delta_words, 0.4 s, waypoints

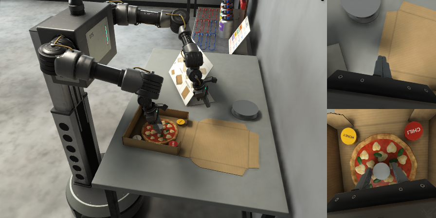R -25 983 1077, 34 94 -4, -10 0 -100, 57. L 246 917 1189, 42 90 -11, -26 0 -97, 0. Base. Camera 1022, 0 62 78, 100 0 0

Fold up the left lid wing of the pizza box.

R up 14 tipaway 0 close 3 L right 0 tipaway 0 open 5 B500500500
